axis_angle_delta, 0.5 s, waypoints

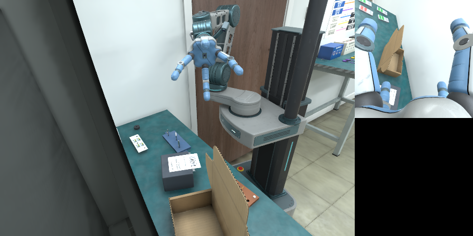R 368 223 1204, 35 88 -31, 93 -38 -2, 160, tips 0 -93 158, 93 0 158, 0 93 158, -93 0 158. Base. Camera 602 741 1405, -21 -83 -52, -95 30 -9

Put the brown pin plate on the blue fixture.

position: 0.0 -0.1 0.1; rotation: 0.46 -0.88 0.06 0.1; middle: 0.0 0.0 0.0
base: 0.8 0.0 0.9
